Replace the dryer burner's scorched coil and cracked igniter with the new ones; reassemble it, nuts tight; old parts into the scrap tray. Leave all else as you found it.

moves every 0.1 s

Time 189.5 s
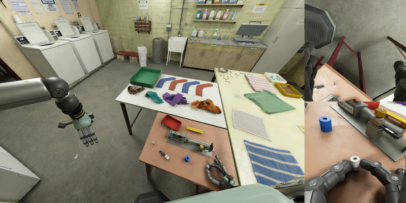C544 R596698297448537577577480561013t500484645i523586642m500515646r477578645e634600255 L413634326500600501459500591126t500576645i523426647m500426647r477426647e372537270

Rt500496500m500503500
Rt500492500i500506496m500506500r500505497
Rt500488500i500509494m500509500r500517490
Rt500487500i500509493r500518489
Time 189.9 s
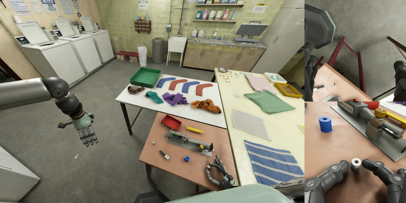C544 R596698297449537578577480561023t500480644i523590639m500520647r477583643e634600255 L413633326500600501459500591126t500576645i523426647m500426647r477426647e372537270

Rt500488501i500508494r500514491
Rt500490501i500508494r500511492
Rt500491501i500507494
Ri500504496r500505496
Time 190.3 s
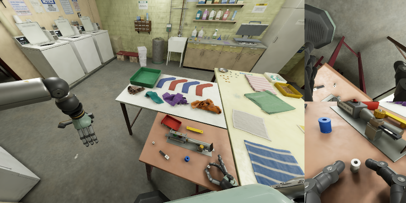C544 R596697298448536578577480561034t500473644i523600632m500524647r477601631e634600255 L413634326500600501459500591126t500576645i523426647m500426647r477426647e372537270

R499500498t500493502i500503497
R499494498t500494502r500501499
R499487498t500495502e509485497
R500482499t500502500e511480495
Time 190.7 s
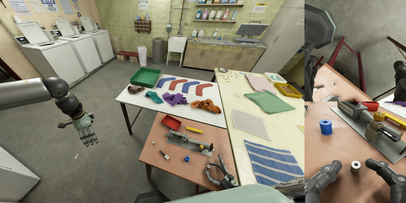C544 R596695297449537577577480561040t500468645i523599632m500525647r477602630e635597255 L413633326500600500458500591126t500576645i523426647m500426647r477426647e372537270

R500481499t500505500e510480496
R499481499t500506499e509480497
R499482500499499499500r500502498e510478498
R499485501496494497500i500504496
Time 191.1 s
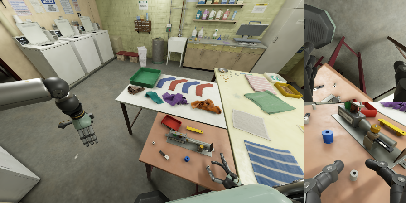C544 R596687297449538577577480561035t500472645i523599632m500525647r477601631e640588253 L413634326500600500458500591126t500576645i523426647m500426647r477426647e372537270

R498487501492490495500
R499488502491488493500t500501500
R498488501491488492500
R498488501491488492500
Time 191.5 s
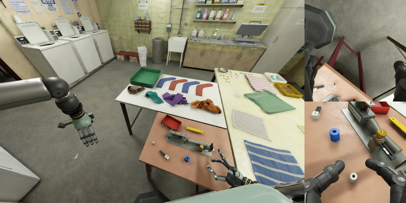C544 R595683298442552563564481575034t500473645i523599632m500525647r477601631e644570256 L413633326500600500459500591126t500576645i523426647m500426647r477426647e372537270

R497488501491488491500
R497488501491488491500
R497488501492488491500
R498488501492488490500
